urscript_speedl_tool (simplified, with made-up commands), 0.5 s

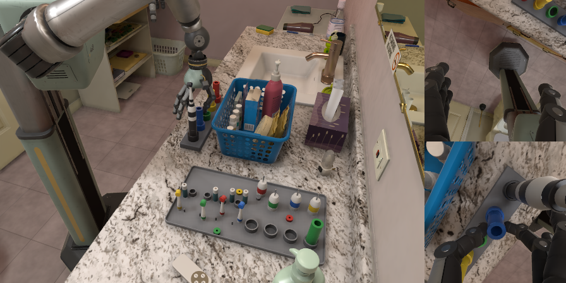R -45 569 849, 1 99 -15, -93 -5 -35, 19, tips 0 -18 144, 23 79 144, 0 19 146, -23 79 144. L -203 325 1110, 0 100 0, 6 0 -100, 126, tips 0 76 145, 23 -74 147, 0 -74 147, -23 -74 147. Base. Camera 670, 0 64 77, 100 0 0

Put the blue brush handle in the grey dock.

right: speedl(in_tool([0.000, 0.000, 0.000, 0.00, 0.00, 0.00]), a=5)
right: rq_move(195)
right: set_thumb([0.000, -0.046, 0.013])
right: set_index([0.000, 0.009, -0.004])
right: set_middle([0.000, 0.059, 0.020])
right: set_ring([0.000, 0.009, -0.004])
left: speedl(in_tool([0.000, 0.000, 0.000, 0.00, 0.00, 0.00]), a=5)
left: rq_move(0)
left: set_thumb([0.000, 0.000, 0.000])
left: set_index([0.000, 0.000, 0.000])
left: set_middle([0.000, 0.000, 0.000])
left: set_ring([0.000, 0.000, 0.000])
set_base([0.000, 0.000, 0.000])
